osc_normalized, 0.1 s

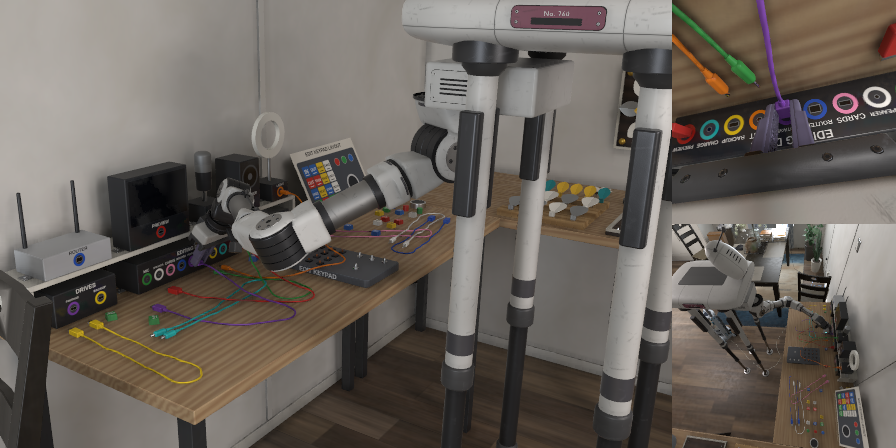R 868 45 42, 56 0 -83, 0 100 0, 16. Base. Camera -346 1243 665, 53 -79 -30, -83 -56 1

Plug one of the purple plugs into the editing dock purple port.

[-0.004, -0.004, 0.000, 0.000, 0.000, 0.000, 0.49, 0.000, 0.000, 0.000]
